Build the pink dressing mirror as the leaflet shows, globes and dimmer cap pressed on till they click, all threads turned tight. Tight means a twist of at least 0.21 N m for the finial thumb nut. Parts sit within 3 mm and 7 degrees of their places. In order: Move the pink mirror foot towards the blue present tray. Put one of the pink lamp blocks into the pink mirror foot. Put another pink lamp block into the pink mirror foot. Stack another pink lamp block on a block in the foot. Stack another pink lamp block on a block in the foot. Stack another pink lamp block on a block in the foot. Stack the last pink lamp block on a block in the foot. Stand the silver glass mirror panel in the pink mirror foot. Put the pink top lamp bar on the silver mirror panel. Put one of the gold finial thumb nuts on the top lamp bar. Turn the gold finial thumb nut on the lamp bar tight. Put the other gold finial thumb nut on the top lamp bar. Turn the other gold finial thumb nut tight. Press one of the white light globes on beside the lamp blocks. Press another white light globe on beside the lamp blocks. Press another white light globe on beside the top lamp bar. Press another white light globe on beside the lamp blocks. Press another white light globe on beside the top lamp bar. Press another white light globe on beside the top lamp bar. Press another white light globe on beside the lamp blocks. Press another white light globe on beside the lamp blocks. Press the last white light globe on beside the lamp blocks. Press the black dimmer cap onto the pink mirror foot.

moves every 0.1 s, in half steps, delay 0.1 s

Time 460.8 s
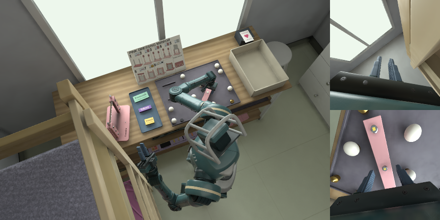C566 R558937480500600500410500544060e497867439 L450807339471432567457446427020e491911278

R502518500500498500460
R500508500500500500460
R500502500500500500460
R500500500500500500460
R500500500500500500490
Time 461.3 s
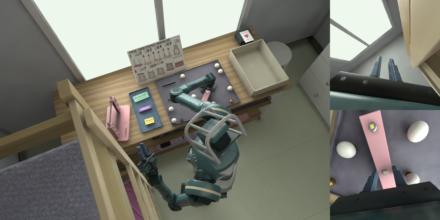C566 R558943480500600500410500543040e498869439 L450807339471432567457446427020e491911278

R500500500500500500490
R500500500500500500490
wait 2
R500466500
R499432504502498500500
R499414518508492497500
R497414539515482494500
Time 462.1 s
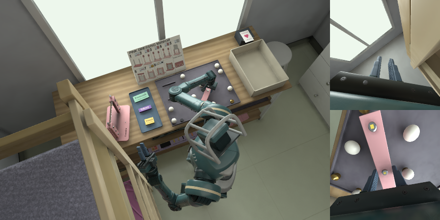C566 R558933481500600501409500542039e497866439 L450807339471432567457447427020e491911278

R491430562525470488500
R485448579530462486500e489508481
R478454586534458485500
R470452585534456483500
R459448579534454481500
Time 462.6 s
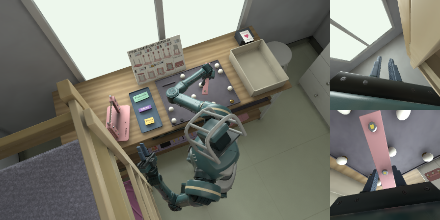C566 R554916500507596528401504511039e494863436 L450807339471432567457447427020e491911278

R448444576534454481500
R437442572534452481500
R430440564534452481500
R419442554534452481500
R412442547532452481500e493526469
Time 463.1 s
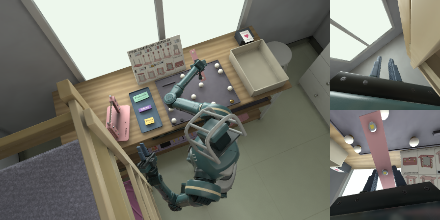C566 R538901519504580560407525472039e490867429 L450807339471432567457446427020e491911278

R404446538532452481500
R401448528530454484500
R398452519530456484500
R394454509528456484500
R393458499528456484500
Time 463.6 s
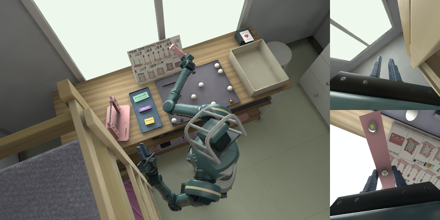C566 R514888527487563577430549448039e488873420 L450807339471432567457446427020e491911278

R392462493526458486500
R391466483527460488500
R391470475527460488500
R393474469525462488500e508530469
R396476462523462491500
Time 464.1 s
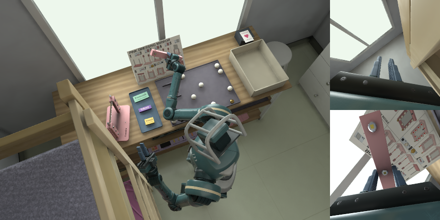C566 R481877523460544580464573442039e488879410 L450807339471432567457447427020e491911278

R396478454523462493500
R400480450523464493500
R401484443523464493500
R404488437523466495500
R409490432522466497500
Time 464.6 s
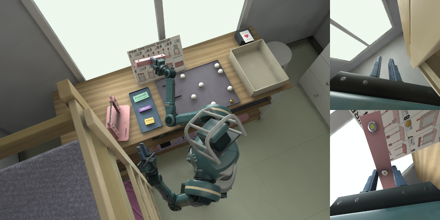C566 R453872509437532571489587451039e490885402 L450807339471432567457446427020e491911278

R413490428520466497500
R416492423520468499500
R418494419520468499500
R423494416518468499500e531536490
R429496411516468502500e545550504
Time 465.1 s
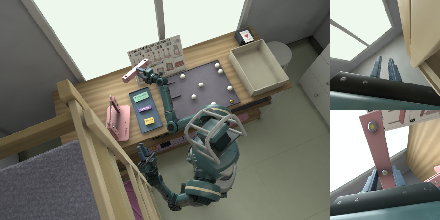C566 R429870488418521553504595468039e493890394 L450807339471432567457447427020e491912278

R434500408517470504500e538540497
R436498404517470504500e532532495
R439496400515470504500e530528500
R447500400515470506500
R451498398513472508500e526522496
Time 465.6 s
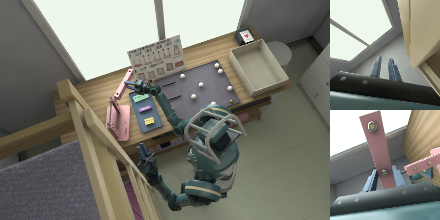C566 R412870462406512531508599485039e503900393 L450807339471432567457447427020e491911278

R455498395513472508500e527522502
R460498393513474508500e522516497
R465498396511474508500e516510488
R472498405507478509500e510506486
R479498424507482507500e509506491
